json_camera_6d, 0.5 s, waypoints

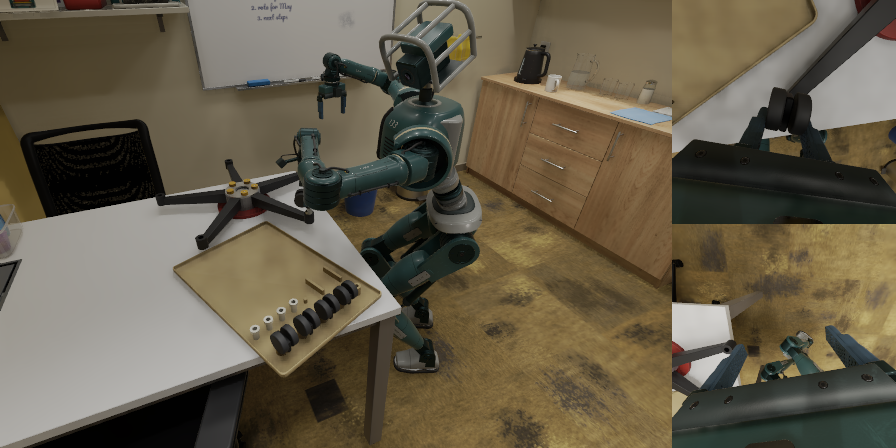R -16 -479 1608, 0 83 56, 77 -36 53, 110. L -96 -84 1230, -7 83 55, -1 -56 83, 43. Base. Camera 733, -1 -83 -56
{"right": {"position": [-0.016, -0.479, 1.608], "rotation": [-0.635, -0.434, 0.640, 0.773, -0.356, 0.526], "gripper": 0.110}, "left": {"position": [-0.096, -0.084, 1.230], "rotation": [-0.998, -0.050, -0.046, -0.010, -0.556, 0.831], "gripper": 0.043}, "base": [0.000, 0.000, 0.000]}

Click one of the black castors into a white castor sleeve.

{"right": {"position": [-0.016, -0.479, 1.608], "rotation": [-0.635, -0.434, 0.640, 0.773, -0.356, 0.526], "gripper": 0.110}, "left": {"position": [-0.096, -0.071, 1.238], "rotation": [-0.998, -0.050, -0.045, -0.010, -0.556, 0.831], "gripper": 0.034}, "base": [0.000, 0.000, 0.000]}
